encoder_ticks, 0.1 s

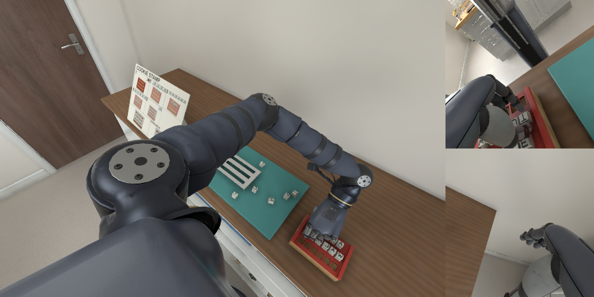R joints 114 52 -75 114 84 -98 61, 486 -199 471, 0 0 -100, 100 0 0, 96, tips 15 -12 123, 21 106 124, 4 106 125, -13 107 122, -28 104 102. L joints 78 25 -108 79 121 -81 -117, 429 105 50, -4 -1 -100, 95 30 -4, 11, tips 15 -30 124, 16 -65 126, 7 -45 63, -10 -43 56, -22 -42 51. Torso joints 820. Base. Head 59 47. Camera 92 68 651, 35 58 -73, 85 -52 0
3341,2635,1196,3340,3007,938,2737,96,15,-12,123,21,106,124,4,106,125,-13,107,122,-28,104,102,2935,2336,822,2944,3425,1129,712,11,15,-30,124,16,-65,126,7,-45,63,-10,-43,56,-22,-42,51,820,0,0,2048,2716,2584

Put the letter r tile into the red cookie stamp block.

3341,2636,1196,3342,3006,938,2738,96,15,-12,123,21,106,124,4,106,125,-13,107,122,-28,104,102,2969,2352,812,2991,3422,1146,738,10,15,-29,124,16,-65,126,7,-42,67,-10,-41,62,-21,-40,56,821,0,0,2048,2715,2584
